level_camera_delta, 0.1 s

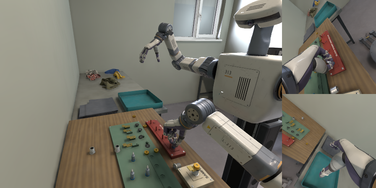R 64 125 973, 0 100 0, -94 0 -34, 96, tips 15 -12 123, 21 106 124, 4 106 125, -13 107 122, -28 104 102. L 147 408 510, -8 100 -5, 39 -1 -92, 6, tips 16 -36 124, 24 -56 125, 6 -58 125, -10 -41 63, -21 -39 57. Base. Camera 457, 0 35 94, 100 0 0

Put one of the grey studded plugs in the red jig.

R500500500 L500503500499510501494t500497499i500501500m500502499r500500500l500500500 B500500500
